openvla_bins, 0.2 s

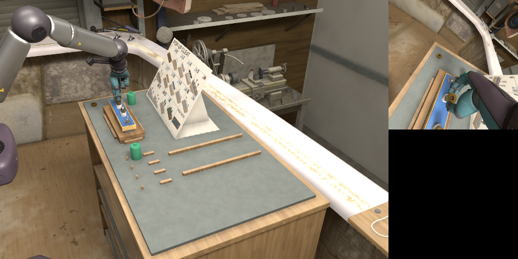R -312 -133 1505, 4 93 36, -24 -34 91, 19, tips 15 28 124, 24 61 125, 6 63 125, -10 40 59, -21 40 54. Base. Camera 792, 0 -85 -52

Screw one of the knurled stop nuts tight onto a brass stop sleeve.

129 129 128 128 197 170 12 128 128 128 128 128 129 128 128 128 128 128 128 128 128 127 128 128 128
